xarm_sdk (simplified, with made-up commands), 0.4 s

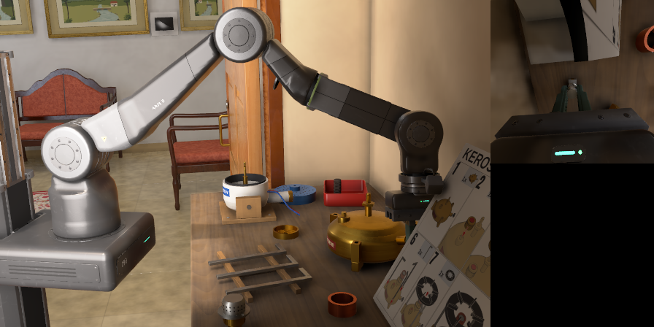R 757 -104 896, 4 -13 -99, -96 -28 0, 17. Base. Camera 665 -1117 1325, -21 95 -24, 98 20 -4
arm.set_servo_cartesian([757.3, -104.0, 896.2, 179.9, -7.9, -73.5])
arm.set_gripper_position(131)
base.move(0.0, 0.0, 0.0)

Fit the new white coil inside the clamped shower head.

arm.set_servo_cartesian([731.6, -112.4, 914.1, 180.0, -7.9, -73.4])
arm.set_gripper_position(0)
base.move(0.0, -0.1, 0.0)
